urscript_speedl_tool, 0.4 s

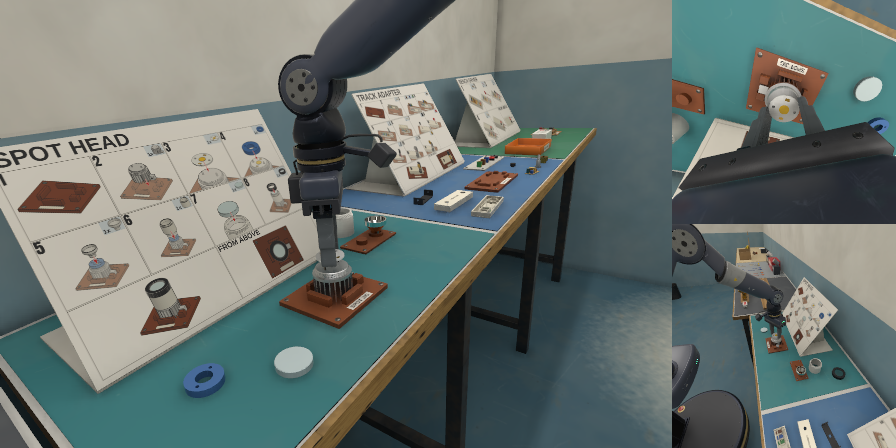R -28 230 514, 0 100 1, -5 1 -100, 41. Base. Camera 308, -3 35 94, 100 8 0

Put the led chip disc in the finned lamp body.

speedl(in_tool([0.000, -0.003, 0.017, -0.03, 0.01, 0.04]), a=5)
rq_move(182)
set_base([0.000, 0.000, 0.000])
